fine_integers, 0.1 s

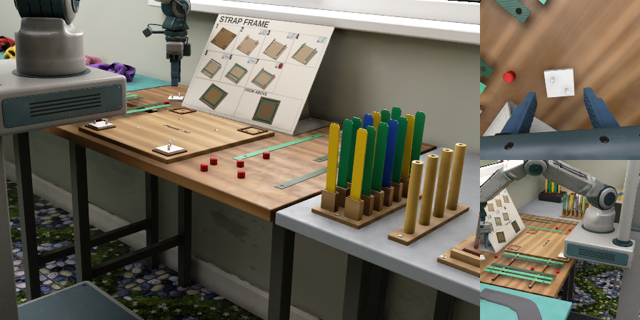R 591 233 62, 0 0 -100, 70 72 0, 60. Base. Camera -589 -1251 422, 67 68 -31, 72 -70 3
59059,23255,6249,-11848,-29086,-3,5998,0,0,0

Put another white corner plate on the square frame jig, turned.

59062,23269,5235,-11836,-29098,-23,5998,3,0,4
